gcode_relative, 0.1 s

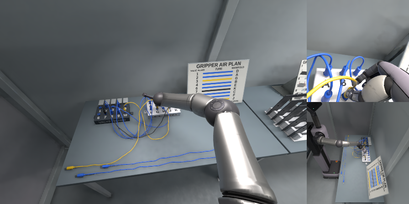R 677 -96 92, 22 26 -94, 76 -65 -1, 3, tips 13 28 104, 13 50 105, 5 36 62, -8 34 56. Base. Camera 132 -10 678, 69 -7 -72, -11 -99 0

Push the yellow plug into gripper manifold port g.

G91 G1 X0.0 Y0.0 Z0.0 A0.0 B0.0 C0.0 S0.0
M100 (thumb) 0.1 3.1 -1.5
M100 (index) 0.2 -2.6 -1.0
